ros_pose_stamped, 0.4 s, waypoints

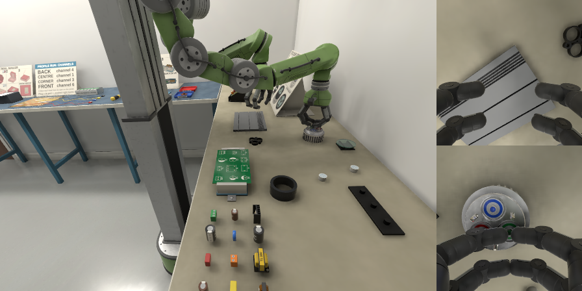R 561 -23 46, 0 0 -100, -83 55 0, 2, tips 18 -8 131, 18 10 131, -18 7 130, -18 -6 130. L 351 66 105, 0 0 -100, -60 -80 -1, 47, tips 18 32 131, 18 -31 131, -18 -31 131, -18 32 131. Base. Camera 273 -784 413, -12 85 -51, 99 9 -8
right_pose: {position: {x: 0.5606, y: -0.0225, z: 0.0463}, orientation: {x: 0.473, y: -0.881, z: -0.002, w: 0.001}}
right_gripper: {position: 0.0020}
right_thumb: {thumb_x: 0.0184, thumb_y: -0.0083, thumb_z: 0.1309}
right_index: {index_x: 0.0184, index_y: 0.0097, index_z: 0.1312}
right_middle: {middle_x: -0.0184, middle_y: 0.0067, middle_z: 0.1298}
right_ring: {ring_x: -0.0184, ring_y: -0.0058, ring_z: 0.1298}
left_pose: {position: {x: 0.3505, y: 0.0664, z: 0.1049}, orientation: {x: -0.949, y: 0.316, z: -0.001, w: 0.003}}
left_gripper: {position: 0.0473}
left_thumb: {thumb_x: 0.0184, thumb_y: 0.0319, thumb_z: 0.1309}
left_index: {index_x: 0.0184, index_y: -0.0314, index_z: 0.1307}
left_middle: {middle_x: -0.0184, middle_y: -0.0314, middle_z: 0.1307}
left_ring: {ring_x: -0.0184, ring_y: 0.0315, ring_z: 0.1306}
base: {forward: 0.0000, left: 0.0000, turn_left: 0.000}

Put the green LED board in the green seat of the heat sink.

right_pose: {position: {x: 0.5606, y: -0.0226, z: 0.0463}, orientation: {x: 0.473, y: -0.881, z: -0.002, w: 0.001}}
right_gripper: {position: 0.0085}
right_thumb: {thumb_x: 0.0184, thumb_y: -0.0129, thumb_z: 0.1309}
right_index: {index_x: 0.0184, index_y: 0.0138, index_z: 0.1309}
right_middle: {middle_x: -0.0184, middle_y: 0.0110, middle_z: 0.1298}
right_ring: {ring_x: -0.0184, ring_y: -0.0106, ring_z: 0.1299}
left_gripper: {position: 0.0477}
left_thumb: {thumb_x: 0.0184, thumb_y: 0.0320, thumb_z: 0.1314}
left_index: {index_x: 0.0184, index_y: -0.0316, index_z: 0.1303}
left_middle: {middle_x: -0.0184, middle_y: -0.0316, middle_z: 0.1303}
left_ring: {ring_x: -0.0184, ring_y: 0.0316, ring_z: 0.1303}
base: {forward: -0.0001, left: 0.0000, turn_left: 0.000}
